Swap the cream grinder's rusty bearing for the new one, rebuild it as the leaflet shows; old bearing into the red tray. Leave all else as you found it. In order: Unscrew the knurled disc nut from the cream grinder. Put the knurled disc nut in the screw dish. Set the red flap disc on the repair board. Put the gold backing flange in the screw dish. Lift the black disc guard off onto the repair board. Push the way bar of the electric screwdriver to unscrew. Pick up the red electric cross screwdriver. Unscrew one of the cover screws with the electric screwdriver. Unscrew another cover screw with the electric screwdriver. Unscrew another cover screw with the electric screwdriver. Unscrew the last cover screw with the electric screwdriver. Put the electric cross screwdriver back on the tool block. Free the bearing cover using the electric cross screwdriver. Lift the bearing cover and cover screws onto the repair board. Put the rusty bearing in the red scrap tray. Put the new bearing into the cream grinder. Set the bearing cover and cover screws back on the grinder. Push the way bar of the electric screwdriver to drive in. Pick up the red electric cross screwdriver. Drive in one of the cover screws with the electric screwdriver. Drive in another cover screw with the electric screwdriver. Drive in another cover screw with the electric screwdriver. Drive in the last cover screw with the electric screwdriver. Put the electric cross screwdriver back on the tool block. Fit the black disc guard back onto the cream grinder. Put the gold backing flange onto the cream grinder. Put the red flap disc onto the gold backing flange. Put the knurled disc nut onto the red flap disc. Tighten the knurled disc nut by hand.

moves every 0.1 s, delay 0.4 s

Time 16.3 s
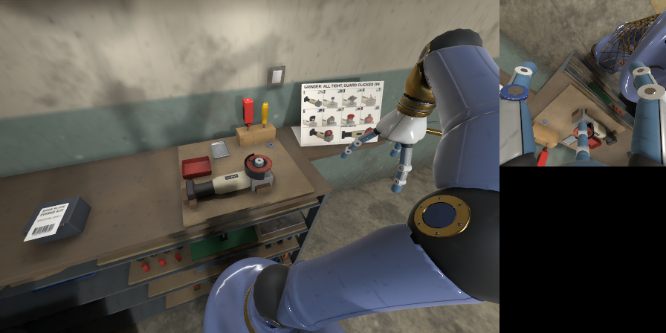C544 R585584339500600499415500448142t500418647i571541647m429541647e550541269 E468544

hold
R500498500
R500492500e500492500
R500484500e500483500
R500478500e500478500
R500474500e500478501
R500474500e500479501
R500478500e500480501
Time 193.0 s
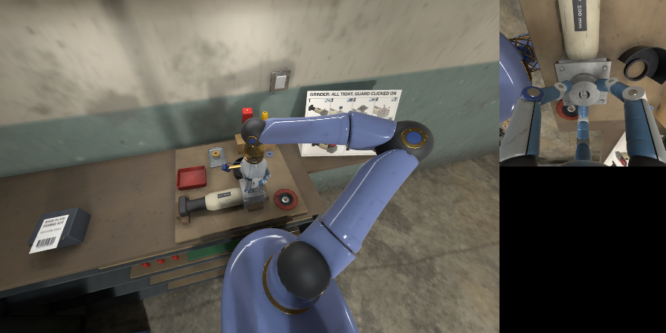C552 R503644345500600501534499594039t500474646i526515646m477514646e579569318 E486552

R511482512t501516494e505500495
R522488524t501515494i476487488e510506495
R532499534e513512497
R537509539e514517500
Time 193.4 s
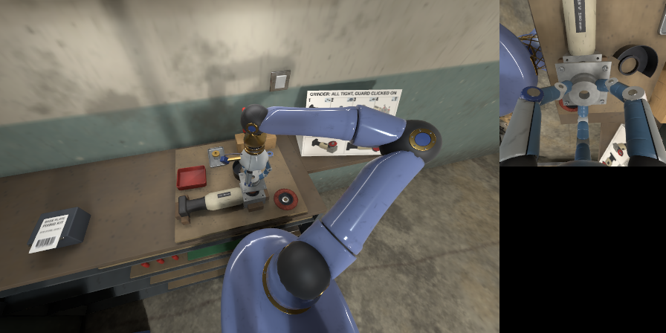C552 R503633345500600501534499594038t500475646i526515646m477514646e580567316 E486552

R537519540e514520502
R534528537e512521504
R526539528501501500500e510523506
R518548519
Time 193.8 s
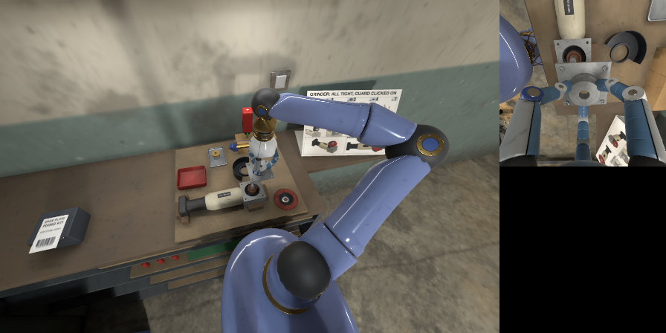C552 R514631356500600500534500594038t500475646i526515646m477514646e585572315 E486552

R509548510e502511505
R503542504e499504504
R500530500
R500519499
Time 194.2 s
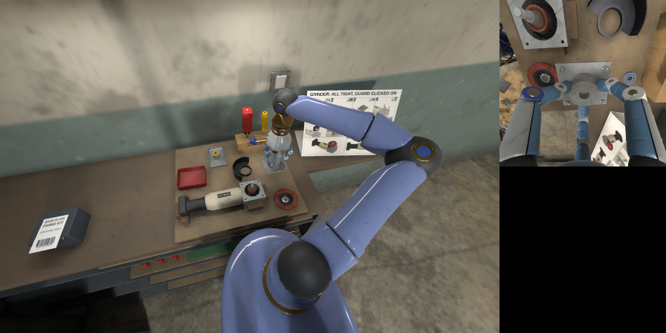C552 R527645370499600499535501594038t500475646i526515646m477514646e589582317 E486552

R500512499
R500508500500500500500
R499505500
hold
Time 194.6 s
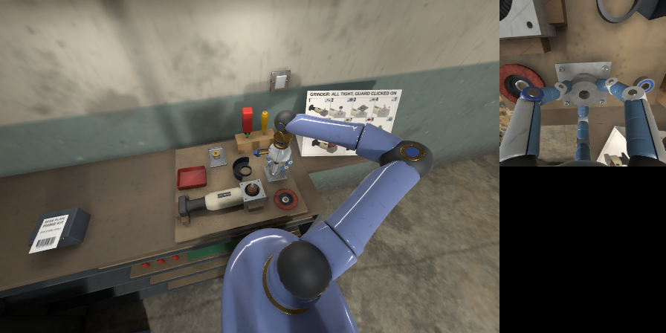C552 R529661371500600500535500594038t500475646i526515646m477514646e589584319 E486552

hold
R500499500
Rt501515494i475487488m521489490
Rt501512496i481490492m516492493
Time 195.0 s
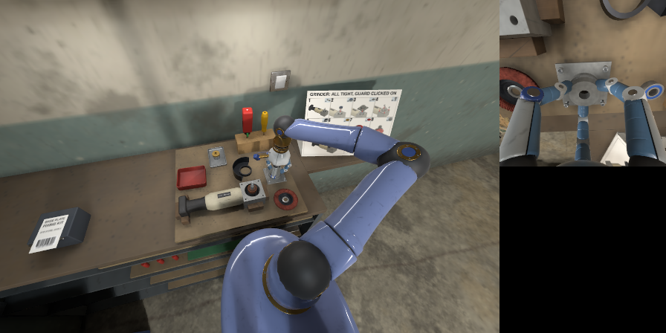C552 R529665371500600500535500594038t500475646i526515646m477514646e589585319 E486552

Rt500504499i493496498m506497498
Rt500499500i501500500m499500500
Rt500499500i501501500m499501500
Rt500498500i501501500m499501500
Ri501501500m498501500
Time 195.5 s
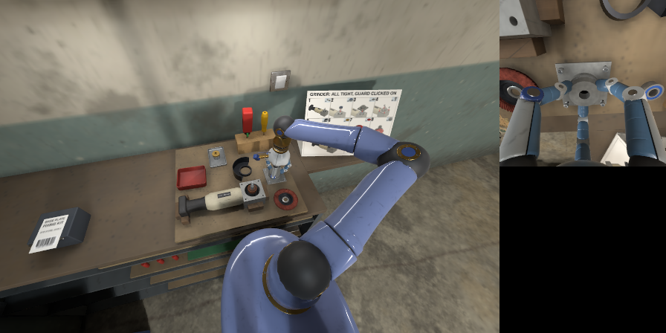C552 R529664371500600500535500594039t500474647i526515647m477514646e589585319 E486552

Rt500494500i504502500m495503500
Rt500493500i505503500m494503500
Ri503502500
Rt500497500i500500499
Ri499499500
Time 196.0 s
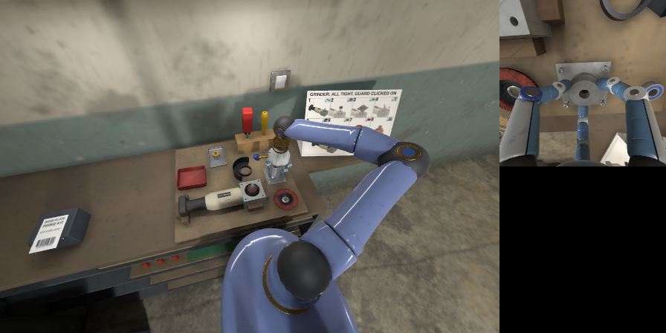C552 R529664371500600500535500594047t500470647i529517647m474516647e589585319 E486552

hold
hold
hold
R500498500
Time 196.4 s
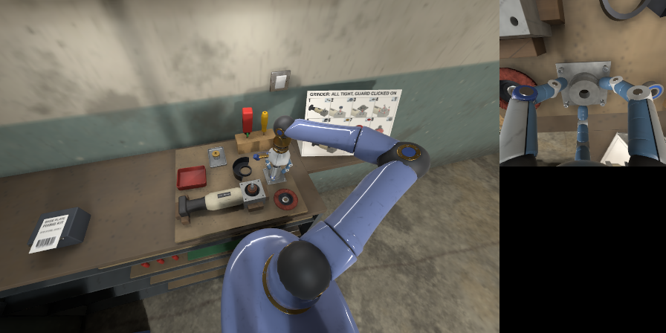C552 R529664371500600500535500594056t500464647i531518647m469518647e589585319 E486552

R500491500
R499482499t500501500i499500500
R496471495
R491464489i498499500m501499500e496483493
R481465479t500501500i499499500e494482494
R472470471t500502500i498499500m502499500e491481495
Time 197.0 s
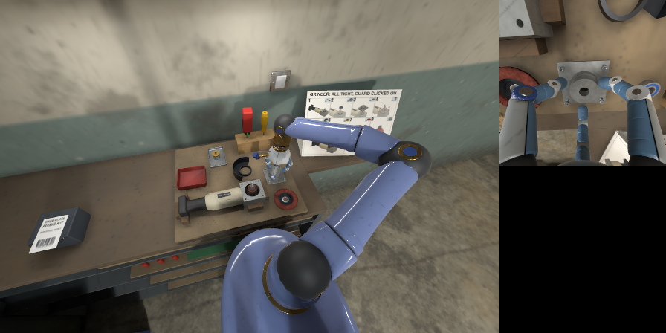C552 R528659371500600500535500594055t500465647i531518647m469518647e589583318 E486552

R467474465t500504499i495497499m505497499e488480497
R466477463t500502500i498499500m502499500e486480498
R465479463e484481500
R467485465i500499500m501500500e484484502
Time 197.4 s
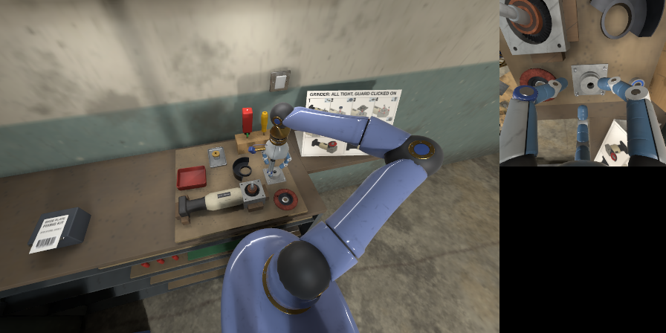C552 R521646363500600501535499594052t500466647i529517647m470517647e586575315 E486552

R477505476i501500500m500499500e488493506
R488526488m500499500e494504510
R496533496e498509511
R499530498e499509510
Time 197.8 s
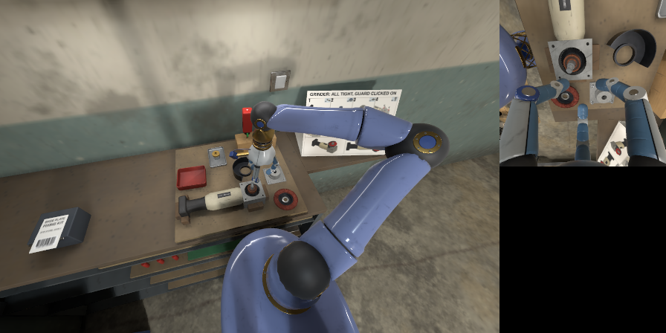C552 R505637347500600501535499594047t500468647i527515647m473516647e580566315 E486552

R500522499e500507507
R500515500m500501500
R500508500i499500500
hold
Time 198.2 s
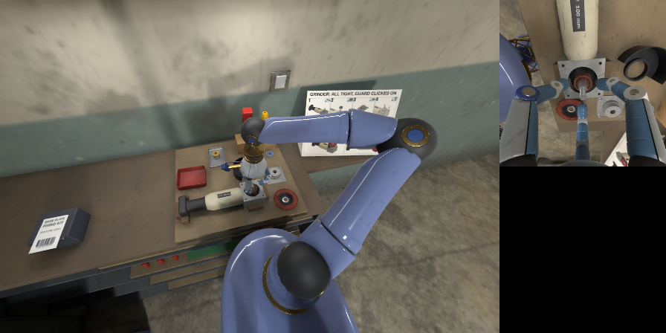C552 R503650345500600500535500594048t500468647i528516647m472515647e578568319 E486552

hold
Rt500503500i497499500m502498500
Rt500505500i496497500m504497500
Rt500505500i496497500
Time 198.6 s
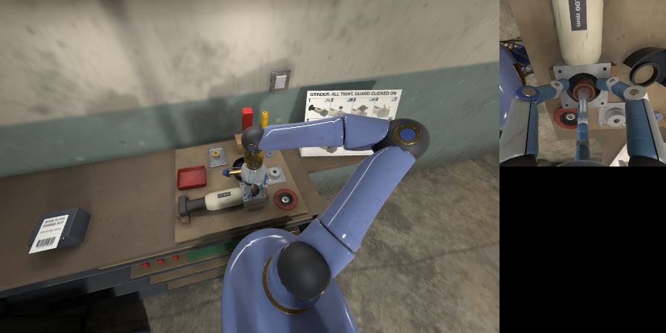C552 R503653345500600500535500594047t500468647i527516647m473516647e578570320 E486552

Rt500505500i496497500m504498500
Rt500505500i495497500m505498500
Rt500505500i495498500m504498500
Rt500505500i499500500m504498500
Rt500502499i496498498m502499499
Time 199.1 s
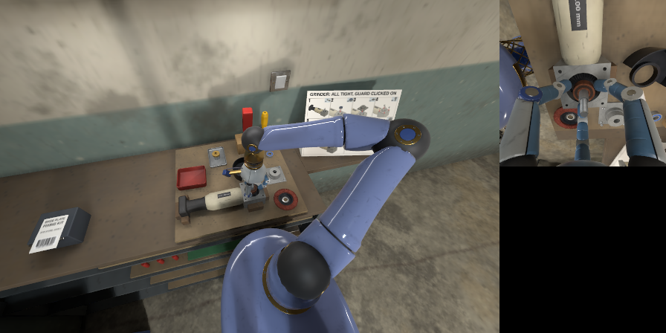C552 R503653345500600500535500594038t500473647i523513647m476514647e578570320 E486552

Rt500506497i491495496m508496496
Rt500508496i488492494m510494495
Ri489493495
hold
